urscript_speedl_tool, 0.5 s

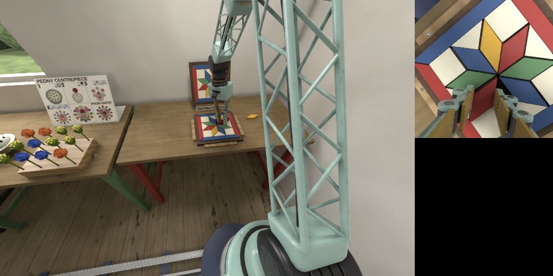R 97 596 698, 12 99 -10, -79 15 60, 37. Base. Camera 652, 0 75 67, 100 0 0

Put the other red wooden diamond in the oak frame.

speedl(in_tool([0.001, 0.001, 0.014, 0.00, 0.00, 0.00]), a=5)
rq_move(215)
set_base([0.000, 0.000, 0.000])
